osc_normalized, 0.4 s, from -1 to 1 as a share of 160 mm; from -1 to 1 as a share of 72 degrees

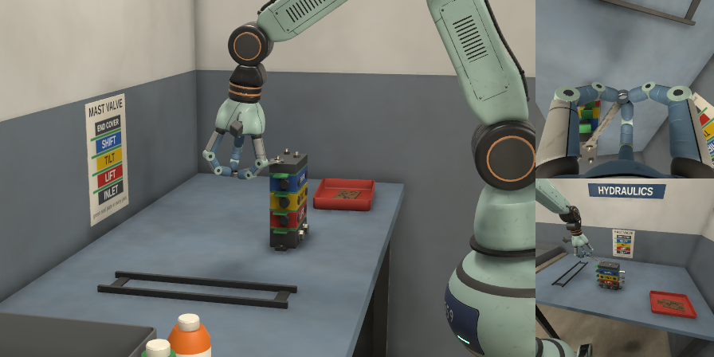R 425 -170 176, 12 -12 -99, 72 -67 17, 13, tips 0 -17 131, 13 6 130, -8 9 131. Base. Camera 606 1311 505, -16 -96 -22, -99 16 0

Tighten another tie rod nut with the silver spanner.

[0.011, -0.004, 0.000, 0.001, -0.001, -0.008, 1.00, 0.000, 0.000, 0.000, 0.000, 0.000, 0.000, 0.000, 0.000, 0.000, 0.000, 0.000, 0.000]
